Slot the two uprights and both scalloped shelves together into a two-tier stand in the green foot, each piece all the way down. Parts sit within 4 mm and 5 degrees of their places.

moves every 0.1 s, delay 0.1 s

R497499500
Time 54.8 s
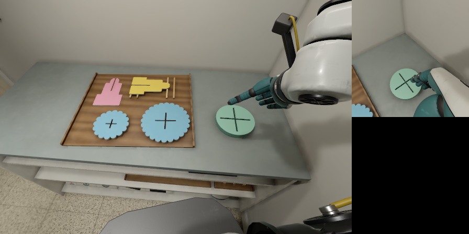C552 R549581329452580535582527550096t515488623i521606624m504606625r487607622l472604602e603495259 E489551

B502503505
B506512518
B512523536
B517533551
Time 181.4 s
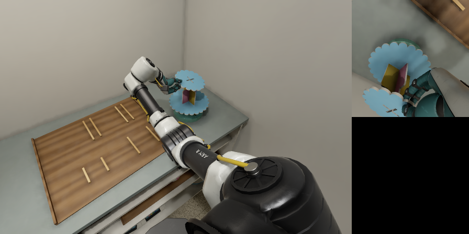C545 R505613417576515563478598503000t515539624i524554625m506554626r490542556l478542551e504605323 E455545

R501511499498500484500
R500510498498500486500
R500504498499499492500
hold
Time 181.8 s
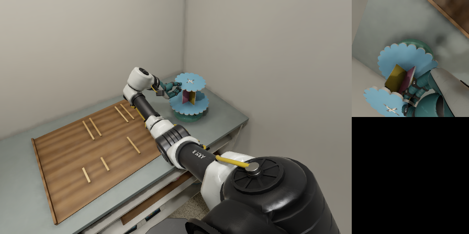C545 R505617417578501563498600500000t515539624i524554625m506554626r490542556l478542551e500604322 E455545

hold
hold
R499502498499500497500
R499506498497500494500
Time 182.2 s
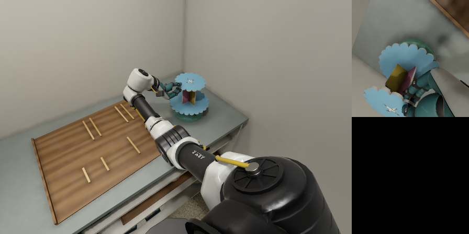C545 R505617418577501564499600500000t515539624i524554625m506554626r490542556l478542551e500604322 E455545

R499510498
R500511499
R500513499
R500512498i498494497m499491495
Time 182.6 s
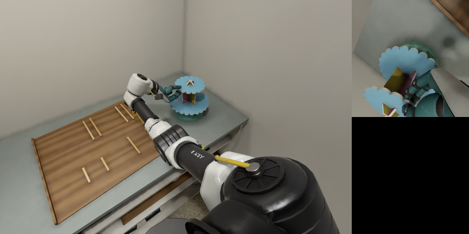C545 R505622418577498564504600498000t515539624i524554625m506554626r490542556l478542551e499603322 E455545

R500509498
R500504498
R500500499
hold
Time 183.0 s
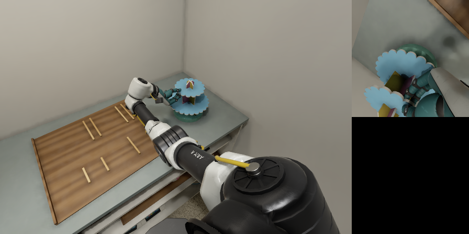C545 R505626417577498564504600498000t515539624i523555625m506553625r490542556l478542551e499604321 E455545

hold
hold
Rt500508497i500497499m500496498
Rt501500500i500500501m500499500
Rt500498500i500502500m500502500
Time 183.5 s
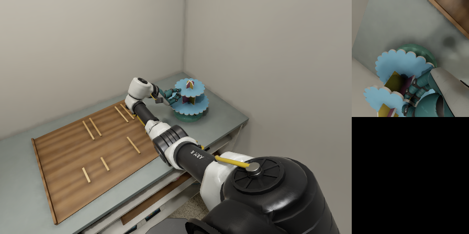C545 R505626418577499564504600498001t515539624i524555625m506554625r490542556l478542551e499604321 E455545

Rt500496500i500504500m500504500
Rt500491500i501510500m500512500r500499502l500499501
Rt500491500i500509500m500511500r501497503l500499503
Ri500505500m500507500r500499506
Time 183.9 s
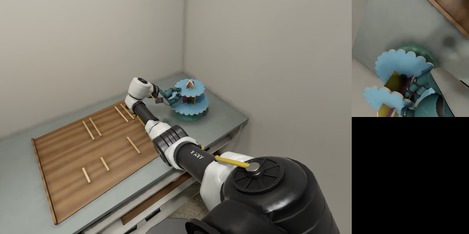C545 R505626418577499564504600498015t515532624i524562625m506562626r490542557l478541552e499604321 E455545

Rr500499504l501499506
hold
Rr500500502l500500503
R498498496r500500502l500500502
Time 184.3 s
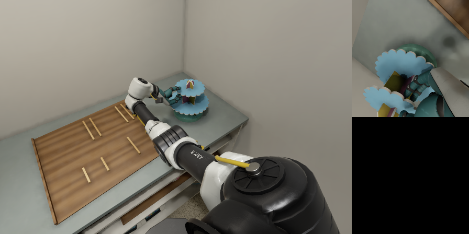C545 R505626418577499564504600498023t515528624i524565625m506566626r490540562l478540558e499604321 E455545

R493497493r500500502
R483497486r500500502
R472496479r500500502
R467493476
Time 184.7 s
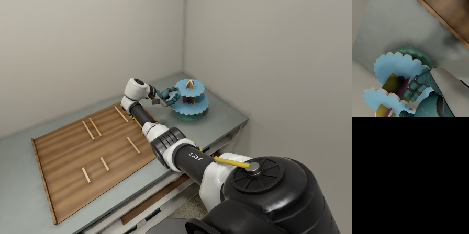C545 R500626414577499564504600497023t515527624i524565625m506566626r490540565l478540559e497604320 E455545

R469487477
R473483480
R474482481
R474481481
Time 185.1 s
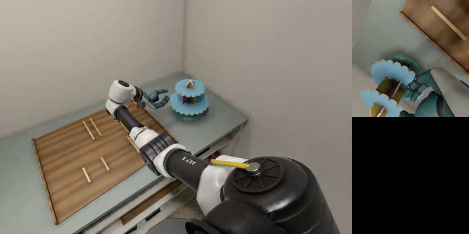C545 R488621406577499564504600498023t515527624i524565625m506566626r490540566l478540559e490605315 E455545

R474482480
R480486484
R490492491
hold
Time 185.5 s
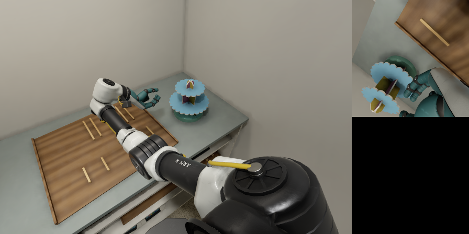C545 R478616399577499564504600498023t515527624i524565625m506566626r490540566l478540559e484603311 E455545

hold
hold
hold
hold
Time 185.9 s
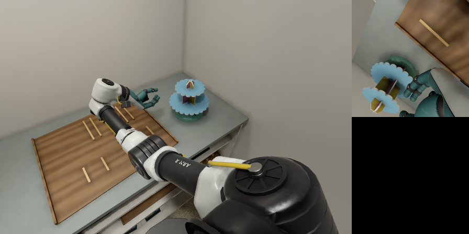C545 R478616399577499564504600498023t515527624i524565625m506566626r490540566l478540559e483603311 E455545

hold
hold
hold
hold
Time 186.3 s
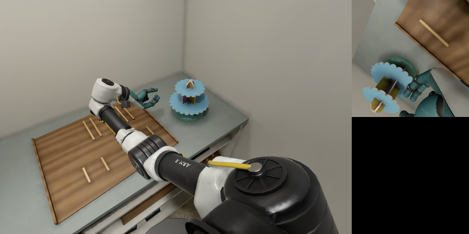C545 R478615399577498564504600498023t515527624i524565625m506566626r490540566l478540559e483602311 E455545

hold
hold
hold
hold
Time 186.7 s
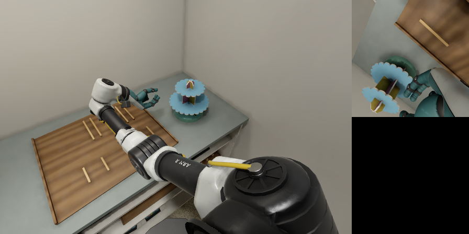C545 R478616399577499564504600498023t515527624i524565625m506566626r490540566l478540559e483602311 E455545

done
